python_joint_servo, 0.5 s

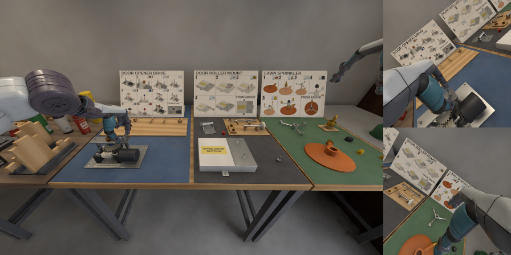R joints 105 78 -32 92 -100 91 -172, 683 -629 304, 0 0 -100, 100 0 0, 119, tips 21 -14 152, 30 130 154, 6 130 155. L joints 143 68 -103 123 71 -59 44, 703 244 107, 4 0 -100, -95 31 -4, 21, tips 22 -28 153, 23 -84 155, 9 -56 79. Torso joints 285. Base. Head -5 34. Camera 265 -7 430, 82 -7 -57, -8 -100 0
right.servo_j([1.836, 1.369, -0.557, 1.605, -1.740, 1.592, -3.003])
right.gripper.move(0.119)
right.move_thumb(0.021, -0.014, 0.152)
right.move_index(0.030, 0.130, 0.154)
right.move_middle(0.006, 0.130, 0.155)
left.servo_j([2.499, 1.179, -1.794, 2.146, 1.232, -1.026, 0.769])
left.gripper.move(0.021)
left.move_thumb(0.022, -0.028, 0.153)
left.move_index(0.023, -0.084, 0.155)
left.move_middle(0.009, -0.056, 0.079)
torso.move(0.285)
base.move(0.000, 0.000, 0.000)
head.move(-0.079, 0.601)

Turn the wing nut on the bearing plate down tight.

right.servo_j([1.836, 1.369, -0.557, 1.603, -1.740, 1.591, -3.004])
left.servo_j([2.495, 1.244, -1.784, 2.179, 1.241, -1.029, 0.731])
left.gripper.move(0.030)
left.move_thumb(0.021, -0.023, 0.153)
left.move_index(0.022, -0.093, 0.155)
left.move_middle(0.009, -0.055, 0.091)
head.move(-0.082, 0.600)
